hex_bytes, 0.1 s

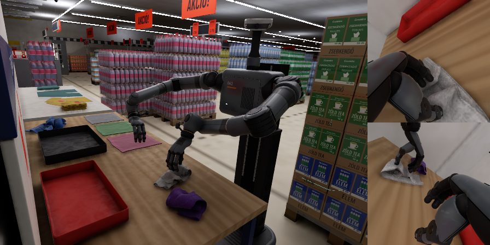R -215 435 1085, 13 94 -32, 36 -34 -87, 50, tips 17 13 123, 27 80 125, 6 80 125, -16 80 121. L -17 484 906, 1 100 1, 59 -1 81, 48, tips 17 -13 123, 26 -77 125, 6 -77 125, -15 -77 121. Base. Camera 537, 1 29 96, 100 -4 0

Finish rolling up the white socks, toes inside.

8008008008008008007968008008008008008008008008008008008008018187C580C8037FF7718007E6800800800800800800800800800800800800800
